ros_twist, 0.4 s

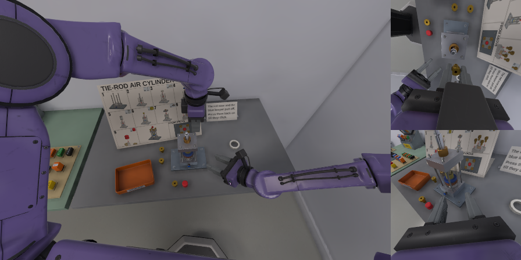R 431 -36 98, 51 74 -45, 83 -56 1, 44. L 504 44 227, 1 0 -100, 99 10 1, 21. Base. Head 6 51. Camera 125 7 680, 62 6 -78, 10 -99 0

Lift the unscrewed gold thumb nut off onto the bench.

right_twist: {linear: {x: 0.000, y: 0.000, z: 0.000}, angular: {x: 0.00, y: 0.00, z: 0.00}}
right_gripper: {position: 0.044}
left_twist: {linear: {x: -0.105, y: -0.023, z: 0.004}, angular: {x: 0.00, y: 0.01, z: -1.86}}
left_gripper: {position: 0.000}
cmd_vel: {linear: {x: 0.000, y: 0.000}, angular: {z: 0.000}}
head: {pan: 0.00, tilt: 0.00}
